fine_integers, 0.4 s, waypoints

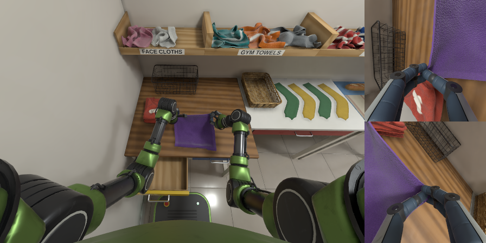R 624 -196 896, 78 26 -57, 61 -55 57, 0, tips 0 -3 144, 12 1 146, -12 5 147. L 637 37 897, 67 -16 -72, -73 1 -69, 0, tips 0 1 144, 12 -5 148, -12 -3 145. Base. Head 0 57. Camera 104 -1 1639, 54 0 -84, 0 -100 0
62420,-19645,89604,22322,13615,13263,0,0,-306,14419,1152,110,14575,-1151,490,14655,63694,3664,89720,-17541,18952,-8675,0,0,124,14414,1151,-481,14802,-1151,-332,14454,0,0,0,-3,9989

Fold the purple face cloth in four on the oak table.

64636,-19629,88639,22232,14381,13007,0,0,2487,12503,1151,-2108,13263,-1152,-1930,13313,66127,3558,88809,-17773,19153,-8440,0,0,-910,13816,1152,882,14140,-1152,350,14158,14,1,2,-3,9979
